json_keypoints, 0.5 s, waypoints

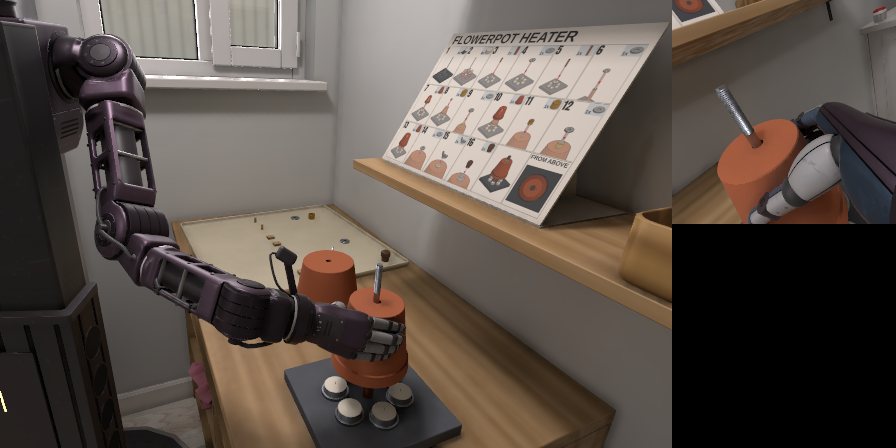R -246 -598 959, 68 -59 -44, -65 -76 2, 81, tips 11 -8 104, 17 87 105, 3 87 106, -10 86 103, -24 82 88. Base. Camera -762 -467 1319, 92 -13 -37, -12 -99 5
{"arm": {"points": [-328.0, -527.7, 1012.0, -213.8, -559.6, 958.4, -278.7, -636.4, 960.2], "thumb": [11.1, -8.4, 103.7], "index": [17.0, 86.8, 104.7], "middle": [3.1, 87.2, 105.7], "ring": [-10.1, 86.4, 102.8], "little": [-23.8, 82.4, 88.5]}, "base": [0.0, 0.0, 0.000]}

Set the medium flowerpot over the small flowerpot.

{"arm": {"points": [-327.5, -528.4, 1014.2, -214.1, -560.0, 958.8, -279.1, -636.8, 960.9], "thumb": [10.9, -13.8, 101.3], "index": [16.8, 91.4, 103.5], "middle": [3.0, 91.9, 103.7], "ring": [-10.3, 90.9, 101.6], "little": [-23.8, 87.4, 85.5]}, "base": [0.0, 0.0, -0.001]}
